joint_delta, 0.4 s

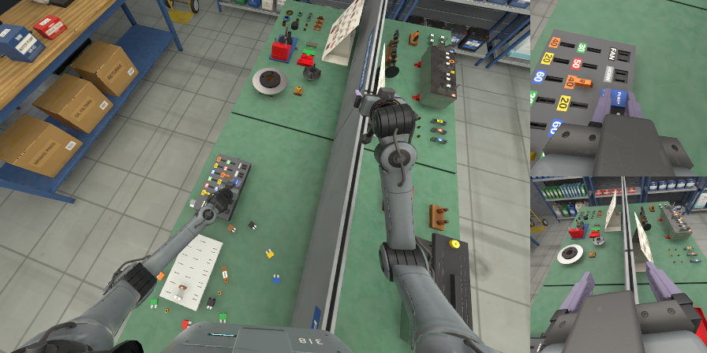R joints 25 20 -11 105 0 -70 20, 684 -314 512, 85 -19 -49, -16 -98 9, 94. L joints 7 23 -41 73 2 -24 33, 522 167 69, 68 -19 -70, -27 -96 0, 27. Torso joints 715. Base. Camera 216 3 973, 36 2 -93, 6 -100 0

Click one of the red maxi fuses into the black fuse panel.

R500500500500500501500500 L499503501508499494501509 B500500500
